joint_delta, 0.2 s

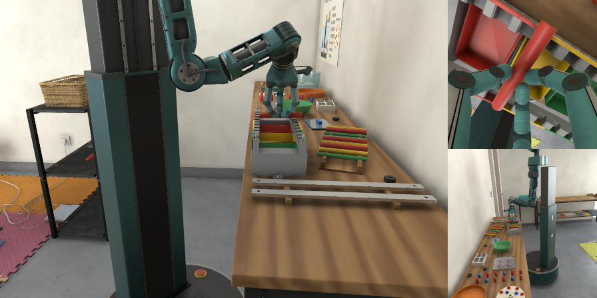R joints -57 0 114 45 -93 120, 172 322 115, -8 11 -99, 62 -77 -14, 14, tips 0 -22 153, 10 6 149, -10 6 150. Torso joints 767. Base. Camera 770 -505 355, -67 66 -33, 70 71 -1

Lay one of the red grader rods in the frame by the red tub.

R469490506496517513486t500513495i494497497m507496496 B500500500
